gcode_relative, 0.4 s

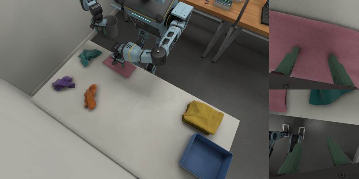R 349 -256 959, 0 1 -100, 37 -93 -1, 50. L 450 -20 824, 0 0 -100, 0 -100 0, 60. Base. Camera 984 470 1898, -35 -22 -91, -55 84 1

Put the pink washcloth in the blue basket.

T2 G91 G1 X0.0 Y0.0 Z-3.3
